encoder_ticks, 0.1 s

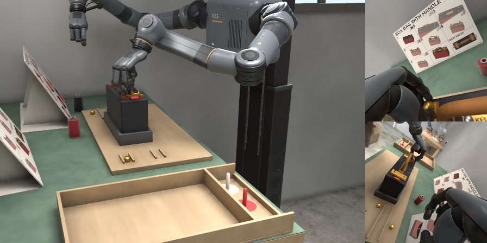R joints 31 71 -2 94 101 -91 -38, 560 -383 285, 0 0 -100, 50 87 0, 9, tips 17 29 107, 25 64 109, 6 44 75, -13 40 67. L joints 55 35 -54 108 30 -97 78, 597 32 194, 0 0 -100, -98 -17 0, 11, tips 17 -33 123, 25 -62 124, 6 -59 123, -13 -41 65. Torso joints 697. Base. Camera 1210 1171 519, -57 -76 -32, -80 59 1
2406,2853,2021,3117,3195,1017,1613,9,17,29,107,25,64,109,6,44,75,-13,40,67,2676,2441,1430,3277,2385,944,2931,11,17,-33,123,25,-62,124,6,-59,123,-13,-41,65,697,0,0,2048

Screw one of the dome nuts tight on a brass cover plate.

2406,2853,2020,3117,3195,1017,1614,9,17,28,108,25,64,109,6,44,75,-13,40,67,2672,2453,1434,3286,2395,969,2896,0,19,-49,118,24,-55,122,6,-53,121,-13,-41,62,697,0,0,2048
